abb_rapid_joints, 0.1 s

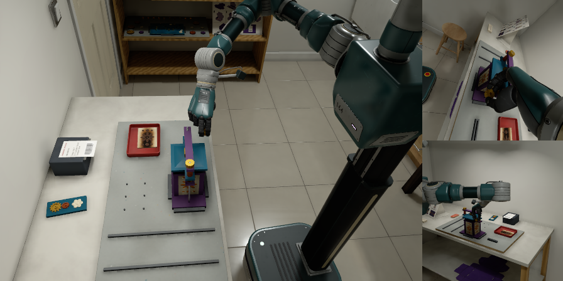R joints 102 72 -120 117 107 -39 -37, 434 -184 197, -1 0 -100, 36 93 -1, 18, tips 15 30 124, 24 62 126, 6 63 126, -10 43 56, -22 41 51. Torso joints 785. Base. Camera 609 552 916, -18 -68 -71, -98 20 6
MoveAbsJ [101.7,71.6,-120.5,116.9,106.9,-39.2,-37.3], vmax, fine, tool0;
g_MoveTo 17.5;
Set_thumb [14.8,29.7,123.8];
Set_index [24.2,61.7,125.6];
Set_middle [6.3,62.8,125.7];
Set_ring [-10.1,42.6,55.9];
Set_little [-21.7,41.5,50.7];
Set_torso [784.7];
Set_base [0.0,0.0,0.0];

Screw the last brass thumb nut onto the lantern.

MoveAbsJ [99.1,66.3,-114.1,109.3,121.6,-52.1,-62.3], vmax, fine, tool0;
g_MoveTo 2.5;
Set_thumb [15.9,46.3,118.7];
Set_index [22.6,54.0,123.1];
Set_middle [5.9,53.2,122.0];
Set_ring [-10.2,42.6,55.8];
Set_little [-21.1,40.7,51.4];
